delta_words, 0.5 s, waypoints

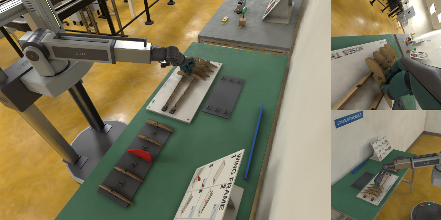R 55 753 960, 36 92 -12, 28 2 96, 1, tips 15 40 121, 23 58 122, 5 55 123, -8 28 64, -17 31 56. Base. Camera 794, -9 74 67, 99 12 0

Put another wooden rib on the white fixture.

R down 11 away 1 close 1t498514494i499494498m501489494r500500499l501500501 B500500500
